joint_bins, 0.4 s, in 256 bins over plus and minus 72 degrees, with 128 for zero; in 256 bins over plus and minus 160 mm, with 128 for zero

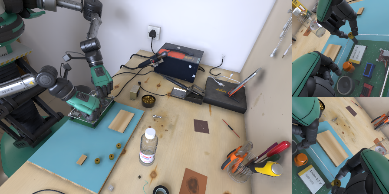R joints 56 28 -51 92 38 -69 22, 592 -62 64, 0 -1 -100, 90 43 0, 3, tips 15 33 124, 17 58 125, 7 45 63, -10 43 56, -22 42 51. L joints 83 43 -91 103 56 -49 35, 541 60 61, 1 0 -100, -82 57 -1, 32, tips 15 -14 124, 15 -79 125, 6 -43 74, -10 -40 66, -22 -39 60. Torso joints 217. Base. Camera 926 -399 558, -27 72 -64, 91 41 7

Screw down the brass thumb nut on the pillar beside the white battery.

128 128 128 128 128 128 129 10 124 102 138 126 152 138 128 128 130 128 127 130 128 128 128 128 128 128 128 128 128 128 90 128 128 128 128 128 128 128 128 128 128 128 128 128 128 128 128 128 128 128
